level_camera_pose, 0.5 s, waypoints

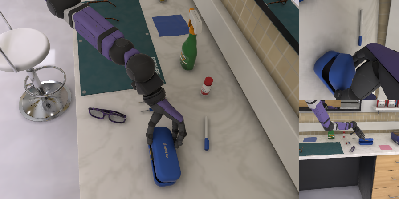R 68 665 333, -15 69 -71, 94 32 11, 64, tips 16 6 123, 20 85 123, 3 85 123, -12 79 120, -28 80 107. Base. Camera 721, 3 81 59, 100 -4 0
R517666333485569429594532511064t500500500i500500500m500500500r500500500l500500500 B500500500

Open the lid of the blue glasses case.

R519665334467559426581557509049t498514498i500492500m501491499l500501500
